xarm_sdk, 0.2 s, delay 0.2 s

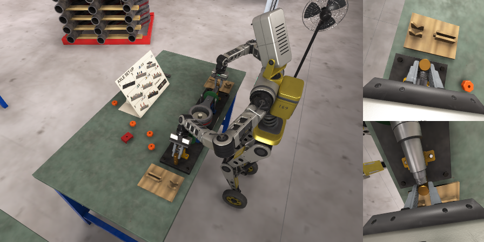R 374 -183 920, 0 0 -100, 100 2 0, 25. L 360 490 914, -1 53 -85, 100 3 1, 25. Base. Camera 33 1084 1933, 30 -60 -74, -89 -46 1
right.set_servo_cartesian([374.2, -183.3, 919.6, -180.0, -0.1, 91.1])
right.set_gripper_position(196)
left.set_servo_cartesian([360.2, 489.7, 914.4, 179.6, -31.7, 91.8])
left.set_gripper_position(195)
base.move(0.0, 0.0, 0.0)

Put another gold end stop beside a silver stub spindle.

right.set_servo_cartesian([374.9, -184.2, 914.6, -180.0, 0.2, 91.1])
right.set_gripper_position(319)
left.set_servo_cartesian([360.9, 488.4, 914.4, 179.6, -31.7, 91.5])
left.set_gripper_position(319)
